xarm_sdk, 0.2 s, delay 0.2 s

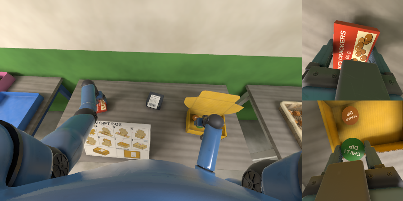R 408 -302 903, 31 -5 -95, -15 -99 0, 53. L 570 442 823, -3 -2 -100, 33 -94 1, 82. Base. Camera 100 4 1668, 53 3 -85, 6 -100 0
right.set_servo_cartesian([407.5, -302.1, 902.8, 179.7, -18.0, -8.6])
right.set_gripper_position(482)
left.set_servo_cartesian([570.4, 441.7, 822.7, 179.5, 2.2, 19.4])
left.set_gripper_position(743)
base.move(0.0, 0.0, 0.0)

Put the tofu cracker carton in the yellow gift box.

right.set_servo_cartesian([407.1, -302.2, 903.1, 179.7, -18.1, -8.6])
right.set_gripper_position(462)
left.set_servo_cartesian([577.1, 451.3, 863.7, 180.1, 0.1, 19.4])
left.set_gripper_position(725)
